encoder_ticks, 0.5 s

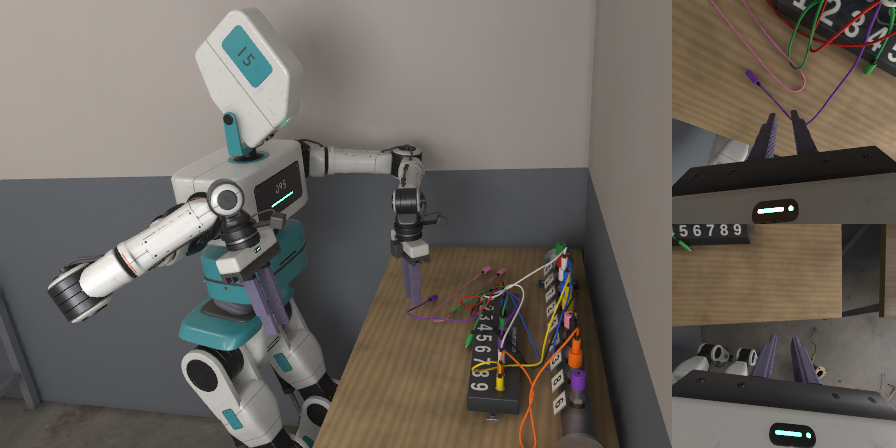R joints 148 89 -117 132 -78 102 -136, 335 -361 1049, 25 0 -97, 0 -100 0, 27. L joints 81 31 -86 104 82 -90 117, 428 99 864, 0 -1 -100, 69 -72 1, 27. Torso joints 339. Base. Camera 943 -1180 1659, -45 81 -39, 89 44 -11
3737,3056,712,3546,1163,3206,502,27,2966,2400,1066,3234,2985,1021,3376,27,339,0,0,2048

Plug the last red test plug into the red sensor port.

3737,3056,712,3546,1162,3206,502,27,2982,2414,1073,3088,3081,994,2860,27,340,0,0,2048
